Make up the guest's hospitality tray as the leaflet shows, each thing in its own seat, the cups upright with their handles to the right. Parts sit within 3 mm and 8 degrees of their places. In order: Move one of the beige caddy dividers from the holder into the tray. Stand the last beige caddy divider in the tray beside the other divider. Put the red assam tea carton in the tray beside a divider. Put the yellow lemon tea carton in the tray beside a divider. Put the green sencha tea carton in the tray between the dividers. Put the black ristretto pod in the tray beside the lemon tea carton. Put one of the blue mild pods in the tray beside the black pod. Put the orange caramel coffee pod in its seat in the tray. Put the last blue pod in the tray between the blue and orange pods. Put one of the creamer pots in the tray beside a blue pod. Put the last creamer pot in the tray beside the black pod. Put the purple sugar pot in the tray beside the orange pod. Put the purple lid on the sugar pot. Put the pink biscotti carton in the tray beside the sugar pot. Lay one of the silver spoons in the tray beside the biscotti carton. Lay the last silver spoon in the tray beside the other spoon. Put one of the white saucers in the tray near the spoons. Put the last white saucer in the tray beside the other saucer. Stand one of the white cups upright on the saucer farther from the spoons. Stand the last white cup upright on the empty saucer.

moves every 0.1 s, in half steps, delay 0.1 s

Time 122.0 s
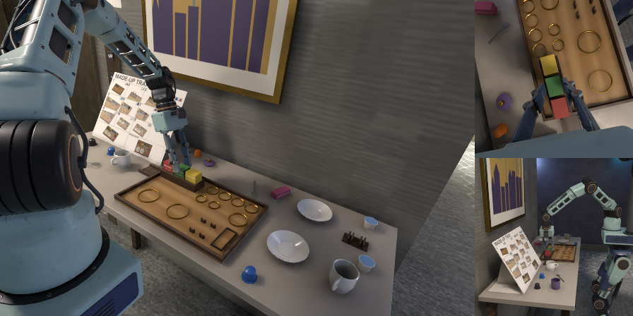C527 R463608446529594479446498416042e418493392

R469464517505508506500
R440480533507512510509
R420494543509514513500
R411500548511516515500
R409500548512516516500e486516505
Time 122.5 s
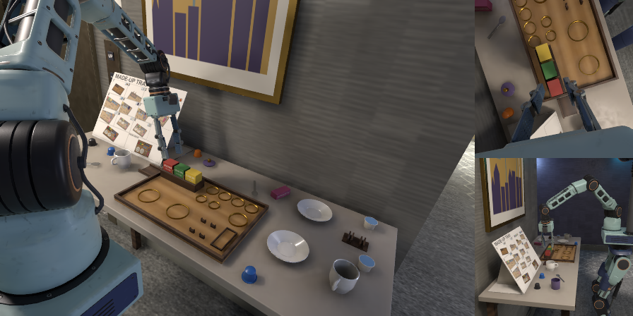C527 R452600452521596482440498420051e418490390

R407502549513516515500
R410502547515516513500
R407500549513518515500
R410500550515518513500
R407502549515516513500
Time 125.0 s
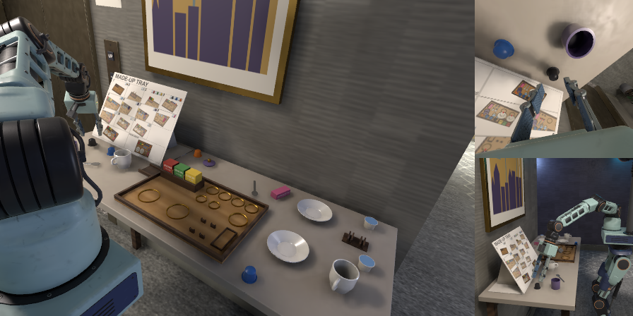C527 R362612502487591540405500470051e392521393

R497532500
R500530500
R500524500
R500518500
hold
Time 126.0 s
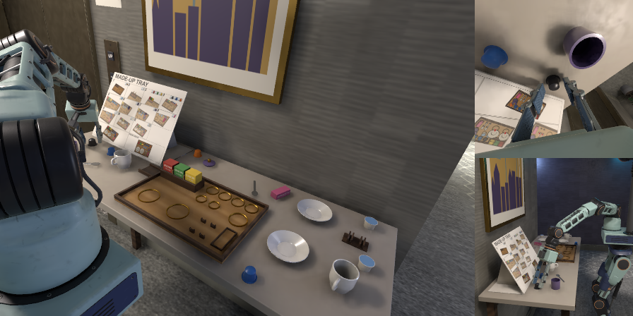C527 R361620502487591540405500470042e392527394

hold
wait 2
R500498500500500500496
hold
R500500500
hold
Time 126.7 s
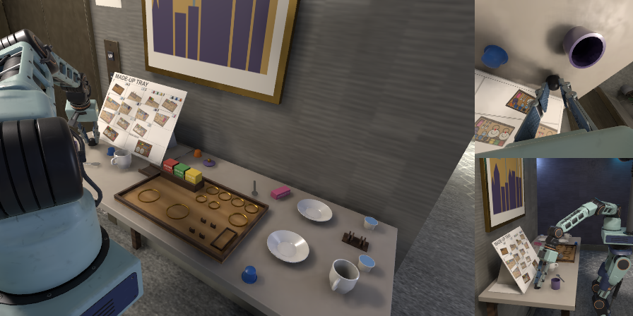C527 R361620502487591540405500470026e392526394

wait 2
R500482500
R500460500
R503440497
R509432495500498500500
R522418488e502434479
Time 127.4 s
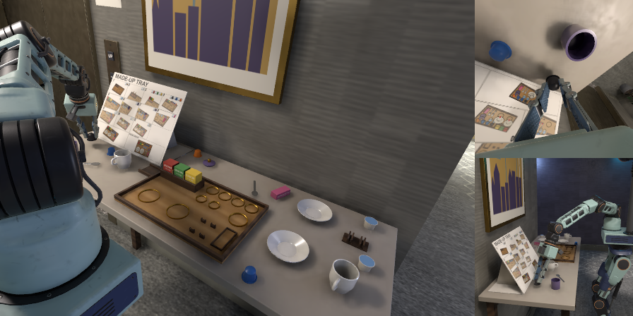C527 R361612502487591540405500470026e392521393

R538416479500498500500
R562430468
R581454459499498499500
R591480452497496500500
R596494451
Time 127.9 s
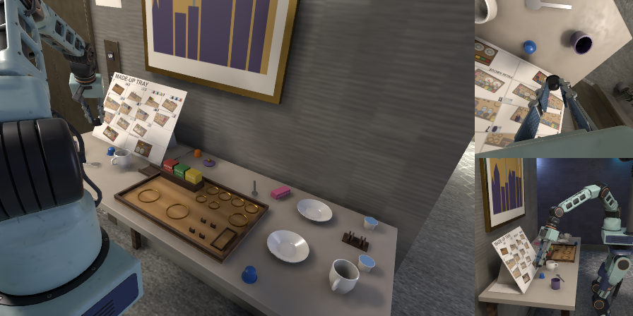C527 R374593495486590541405500468026e397498385

R600500450499498499500
R599500448499498499500e550444481
R596502448497496500500e553452481
R596502451
R599502451499498499500
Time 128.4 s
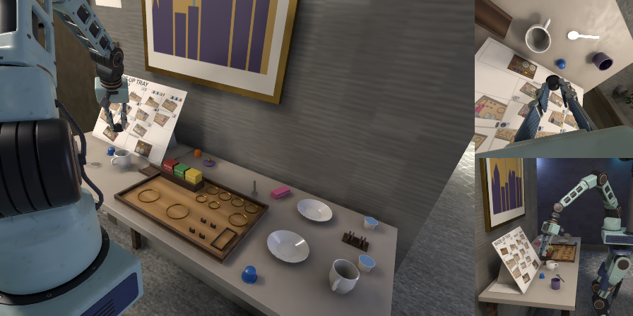C527 R401593481485590540406500465026e412480379

R597500449499498499500
R597500449
R596500451499496501500
R597500449
R597500449499498499500e555480480
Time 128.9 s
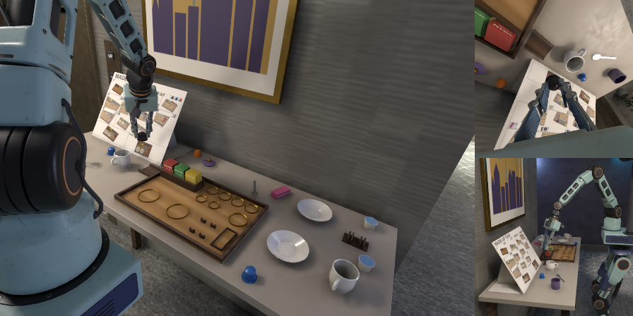C527 R428593467484590540407500463026e431470374

R596502451499498499500e549484480
R596502451499496499500e552486480
R600500450e553488478
R597500449499498501500e549492480
R593500451499498501500e545494481
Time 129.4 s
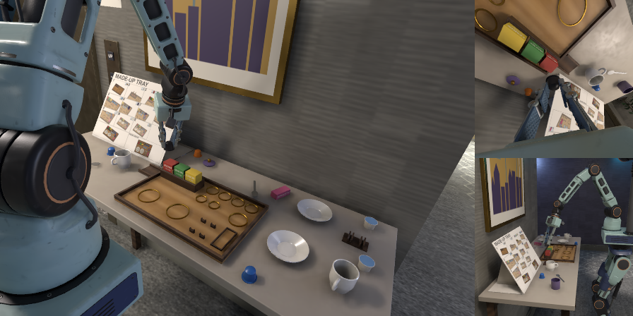C527 R455593452484591539408500460026e447465367

R596502451500498500500e542496484
R600504450499496499500
R594514452
R584538456500498500500
R570562464500498500500
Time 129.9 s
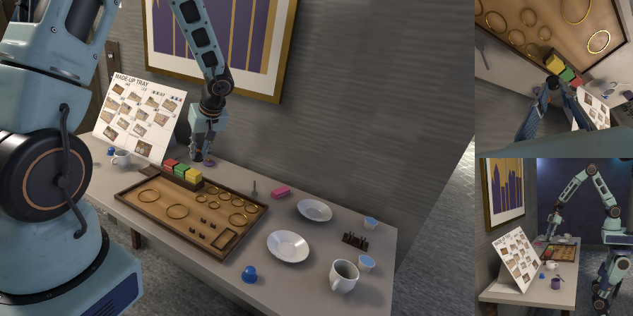C527 R483595437482591538409500458026e463466364

R546574477
R529574487499498499500
R515560492
R506542497
R501520499501500499500
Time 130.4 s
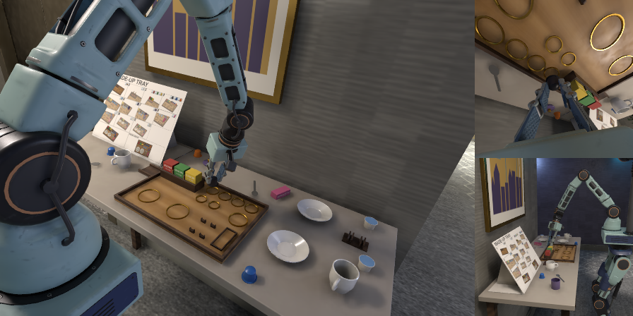C527 R493612432481591537410499456026e474475369

hold
hold
hold
R500508503500502500500
R498516504500506500500
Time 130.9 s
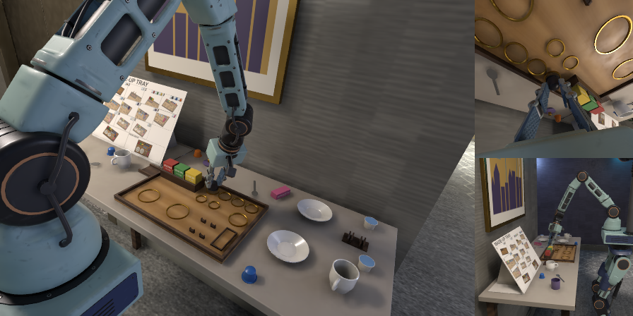C527 R493614432481591538410500456026e476476369

R497516503500518500500e498504504
R497510500500530500500
R497504500500536500500
R499504499500534500500
R499504499500520500500
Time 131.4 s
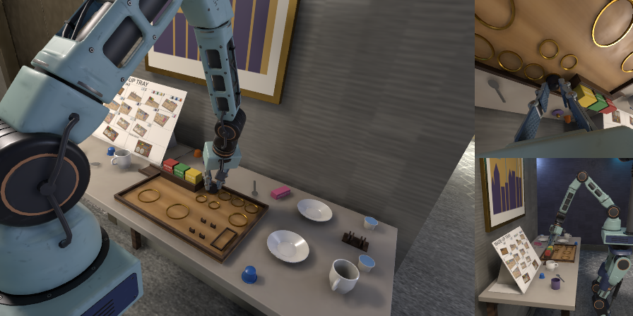C527 R492618432489591541403500475026e477476369

R500502500500508500500
hold
hold
R500500500500500500511
hold
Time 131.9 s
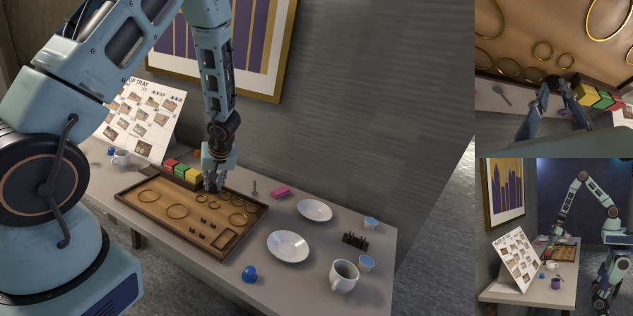C527 R492618432493591542401500485026e477476368

hold
hold
R500496500
R500482500
R500464500
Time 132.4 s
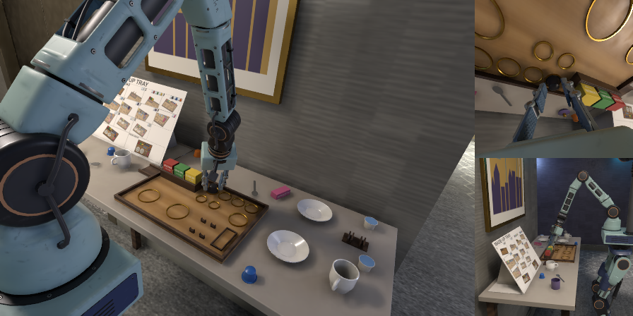C527 R492618432493591542401500485037e477476368

R499452499
R496446501
R484448509500498500500
R465452518500498500514
R438470532500498500500
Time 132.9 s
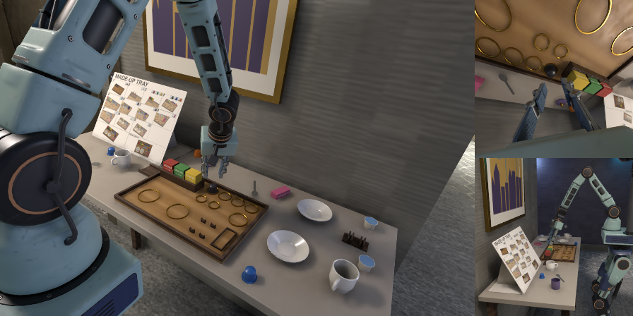C527 R491605433493591542401500484037e467468364

R417488543500496500500
R406498548
R404500549500496500500
R407500547500496500500e445506526
R406500548500496500500
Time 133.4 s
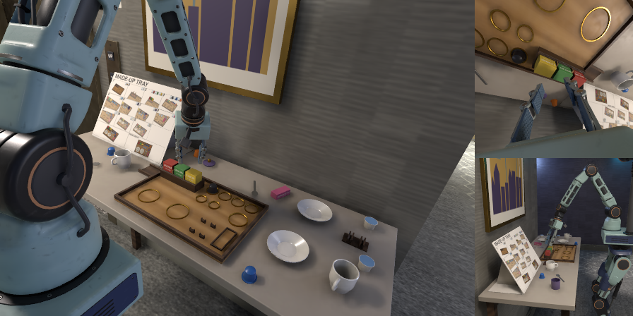C527 R469601444492591542402500481051e454467367

R406498548500496500500
R404498549500496500500
R404500546501496501500
R407500547501496501500
R407500547500496500500
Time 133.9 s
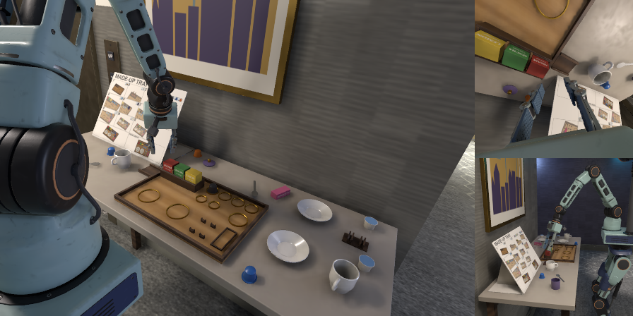C527 R443601458490591541403500478051e437470374

R406500548500496500500e423526516
R403500548
R406498548503496500500
R406498548
R406502548500496500500
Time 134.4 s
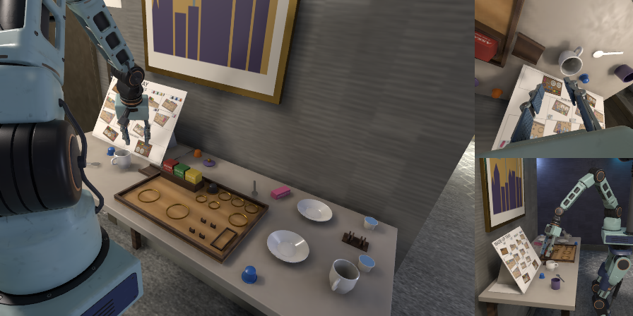C527 R417601471489591541403500474051e418477378

R407508547500496500500
R411518545
R426530538503496500500e455552519
R442540528e467550520
R465538518501498501500e484538518
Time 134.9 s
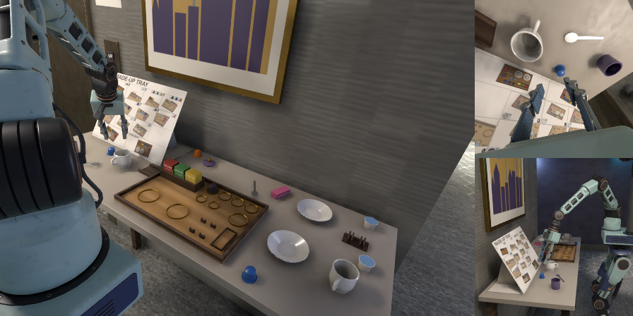C527 R393605484488591540404500471051e402491383

R485530508
R497518503
hold
R500500500
hold
